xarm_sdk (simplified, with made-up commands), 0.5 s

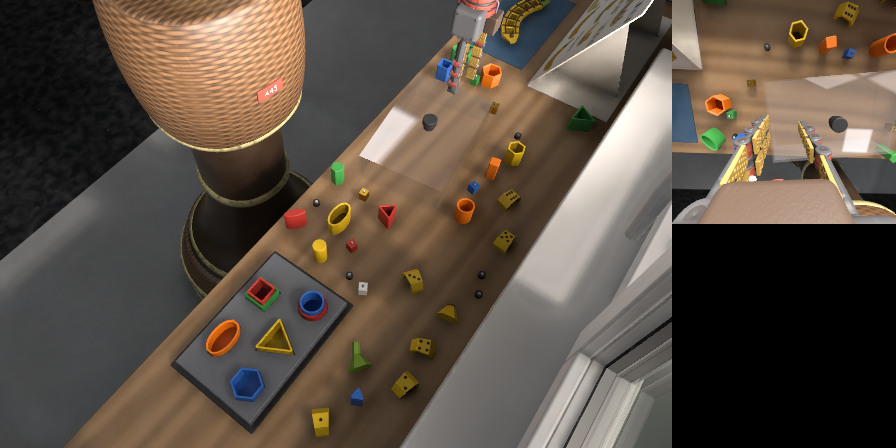R 408 329 891, 0 -1 -100, 26 -97 1, 46. Base. Camera 859 -409 1684, -39 34 -85, 68 74 -2
arm.set_servo_cartesian([407.7, 328.7, 890.7, 179.3, 0.0, 15.0])
arm.set_gripper_position(298)
base.move(0.0, 0.0, 0.0)

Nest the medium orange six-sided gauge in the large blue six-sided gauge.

arm.set_servo_cartesian([397.1, 450.6, 868.2, 179.8, 0.2, 15.9])
